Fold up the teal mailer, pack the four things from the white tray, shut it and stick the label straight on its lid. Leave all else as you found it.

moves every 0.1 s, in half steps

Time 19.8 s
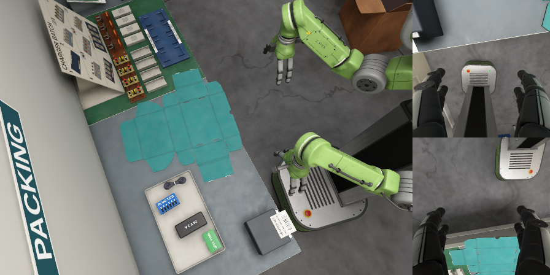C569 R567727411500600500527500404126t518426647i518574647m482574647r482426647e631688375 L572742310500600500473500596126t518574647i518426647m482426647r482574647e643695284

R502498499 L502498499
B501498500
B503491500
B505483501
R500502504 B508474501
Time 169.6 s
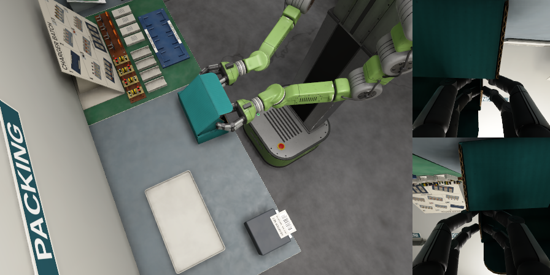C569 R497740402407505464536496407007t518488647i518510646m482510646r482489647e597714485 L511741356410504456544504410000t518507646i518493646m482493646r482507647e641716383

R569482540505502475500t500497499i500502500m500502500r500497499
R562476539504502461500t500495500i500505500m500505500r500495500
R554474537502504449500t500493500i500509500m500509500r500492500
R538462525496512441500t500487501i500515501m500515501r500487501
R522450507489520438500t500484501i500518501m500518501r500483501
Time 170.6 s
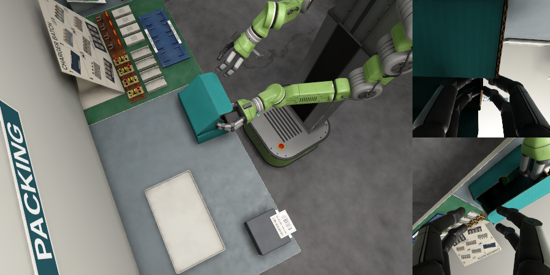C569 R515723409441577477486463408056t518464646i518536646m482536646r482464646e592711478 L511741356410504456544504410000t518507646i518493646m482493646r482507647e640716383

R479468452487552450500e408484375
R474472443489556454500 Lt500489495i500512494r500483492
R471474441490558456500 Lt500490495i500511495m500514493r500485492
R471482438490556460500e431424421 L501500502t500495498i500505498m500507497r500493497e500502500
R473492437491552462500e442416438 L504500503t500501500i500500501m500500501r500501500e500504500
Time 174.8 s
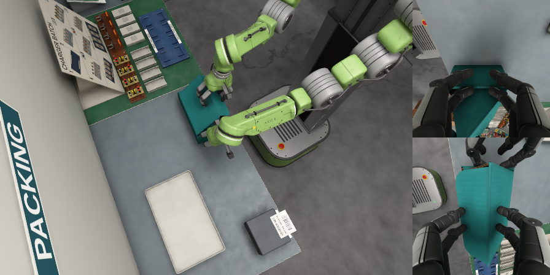C569 R505731378481598492410479462057t518464646i518536646m482536646r482463647e562693439 L507747346482593531408495460027t518522646i518478646m482478644r482522646e587686360

R487536489492500518500m500499500 Lr500500501
R489534492493500517500i500499500m500500501r500502500 Lm500500504
R494534497492500515500
R500534500492500515500 Lm500501504
R506530503495500512500r500502500
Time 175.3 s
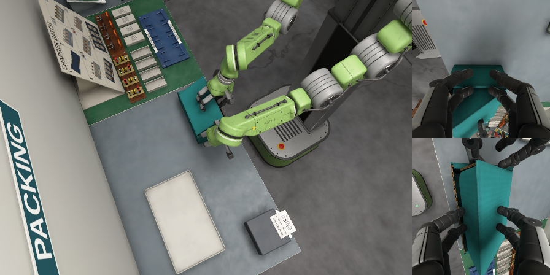C569 R504739377466593486414464463057t518463646i518537646m482537647r482463647e568700445 L507746346482593531408496460027t518522646i518478646m482478646r482522647e587685360

R518520508500500500500
R526512511506500486500
R524510510511500474500t500501500r500503499
R518510508514500467500t500506499i500490499m500489498r500508498 Lm500500503
R513510507513500468500i500489498
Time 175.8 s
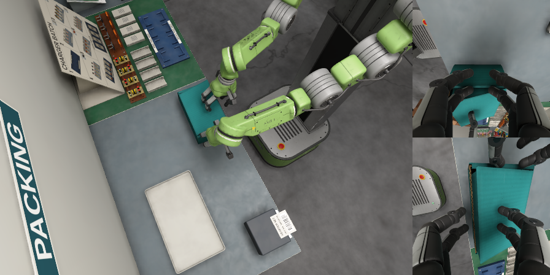C569 R510742379483598493410482461054t518467646i518536646m482536646r482469646e567699444 L506746346482593531408496460027t518522646i518478646m482477646r482522647e586685360

R510510506511500474500t500499500i500497500m500497500r500497500
R505508504508500482500 Lm500501503
R503506501505500488500i500503501
Ri500503501m500501501r500497501
R498502501501500497500
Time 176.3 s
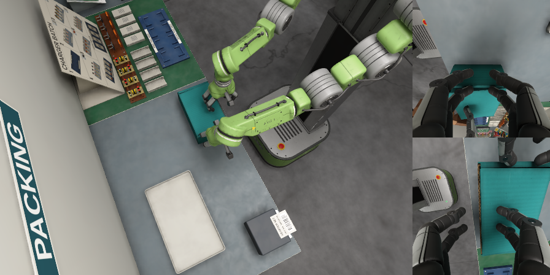C569 R512743380495600498408494461056t518465646i518536647m482537647r482464647e563695440 L506746346482593531408496460027t518522646i518478646m482478647r482522647e586685360

R497502499
Rm500499500
R497504499501502497500 L504522503495494498500t500498500i500502500m500504501r500496499
R493514499503500494500 L508498494489476497500t500497499i500504499m500506499r500494498
R491518500504498491500t500502501i500498500m500497500r500503500 L516472483486454496500t500488496i500518494m500519493r500481493
R491490505501496493500t500508501i500492500m500492500r500509500 L528456472488440499500t500478491i500531486m500532484r500469485
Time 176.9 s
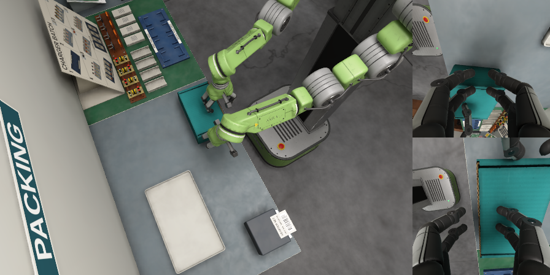C569 R510746380499600500408499460054t518465646i518535647m482535647r482464647e561694439 L508744344480595524416496445017t518517645i518484645m482485645r482515645e590687362

R493458513495492498500t500512500i500488500m500488500r500512500 L547456461494434501500t500476489i500533482m500533481r500468482
R485450519488478504500t500513500i500488500m500488500r500512500 L568470450501428502500t500509504i500488505m500488505r500512505
R474462523483464507500t500506500i500495500m500495500r500506500 L582482441505424504500i500485507m500486506r500514506
R460476526479452507500t500504500i500495500m500495500r500506500 L583490435507420505500i500485506
R449486527474444507500t500507498i500490497m500490497r500510497e483522527 L580492433507422505500e535506506
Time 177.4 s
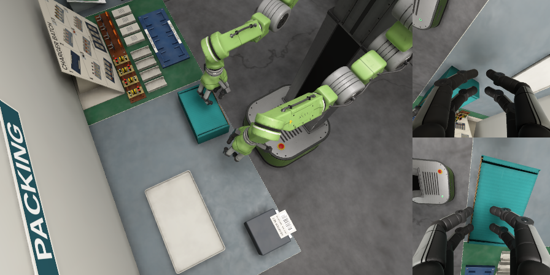C569 R504736385498599487421491439029t518478647i518523647m482523647r482477647e559694444 L525737329467594506470496405017t518517646i518485646m482484646r482516646e609692366

R444490527472442508500t500502500i500498500m500498500r500503500e488514516 L578494433506422503500e552514513
R444488527473442510500i500499500m500500501 L579494435507422505500
R449488527473440510500i500502501m500503501r500497501 L578492438511424508500m500501500r500499500
R450488529472440508500m500501500 L580494437515424510500m500501500
R450488529472442508500t500499500 L575498437521428518500
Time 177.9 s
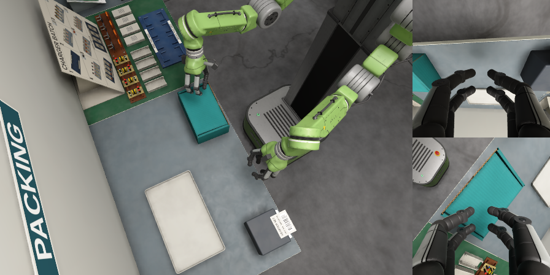C569 R490733391505593463466467412023t518481647i518519646m482520647r482480647e552696450 L546735310462592490541507409021t518518646i518482646m482482647r482518647e622694370

R447488528472442511500 L571502437526432527500
R446488527472440511500 L567506439531434533500
R446488527473440510500 L565508440533436537500
R446488527473442510500 L567508439532434539500
R451488524475446509500 L567508439532434539500
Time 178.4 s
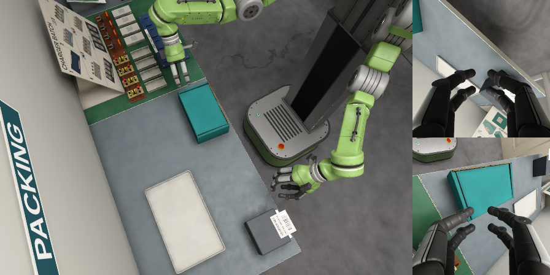C569 R476730398523582447517443419024t518480647i518519646m482520646r482480647e534689453 L563736293442581486576547456021t518518646i518482646m482482647r482518647e630695371

R470492516483466507500 L565508440532436539500
L564506441532436539500
L560506447530440536500
R504496500501500502500 L553506456526450532500
L536504470516464521500
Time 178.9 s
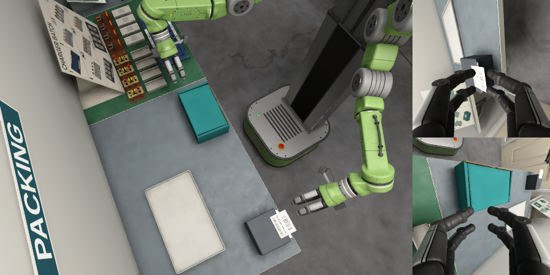C569 R472729400529579445531438428024t518480647i518519646m482520646r482480647e528685454 L578737277429564472562577516021t518518646i518482646m482482647r482518647e634697371

L522502482509478513500
L510500493505490504500
L502500499
L499500503500500500500
hold
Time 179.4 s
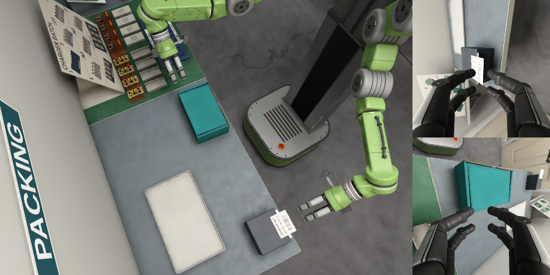C569 R472729399529579446531439427024t518480647i518519646m482520646r482480647e528685454 L581738274428562467556579526021t518518646i518482646m482482647r482518647e634697371

hold
hold
hold
R501500502
R499500503
hold
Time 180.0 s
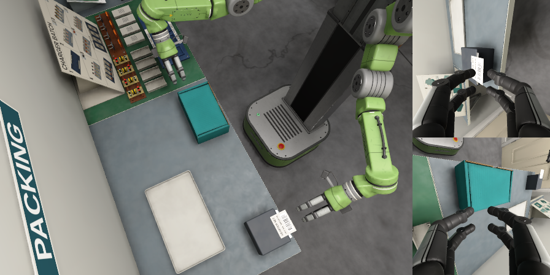C569 R471729400529579446531439427024t518480647i518519646m482520646r482480647e528685454 L581738274428561467556579526021t518518646i518482646m482482647r482518647e634697371

hold
hold
L495520496492500518500t500499500i500502500m500503499r500497499
L491540491482500534500t500495498i500507497m500508497r500492497
L487544489481500537500t500499500i500502500m500503500r500498500
L484536486485500531500t500496499i500507498m500507498r500494498
